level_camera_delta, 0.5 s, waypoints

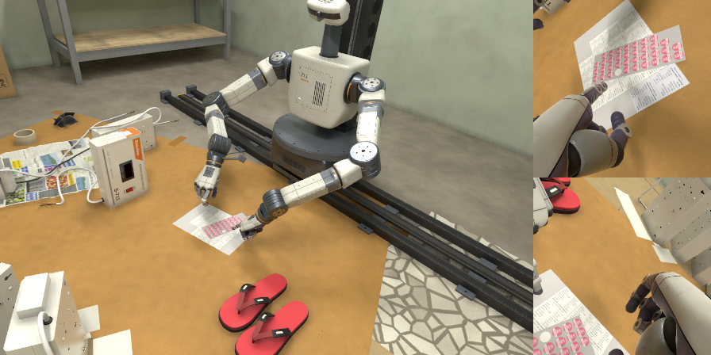R -155 830 1074, -3 100 -8, -30 -8 -95, 28, tips 16 17 107, 16 76 108, 7 43 74, -10 40 66, -21 39 60. L 24 906 960, 16 98 -8, 88 -18 -45, 0, tips 33 -78 95, 27 -144 97, 5 -40 64, -10 -38 59, -22 -38 55. Base. Camera 962, 4 55 84, 100 -7 0

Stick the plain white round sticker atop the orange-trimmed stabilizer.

R546604471503489498501t500500500i500500500m500500500r500500499l501500499 L500500500t500500499i500500500m500501500r500500500l500500500 B500500500
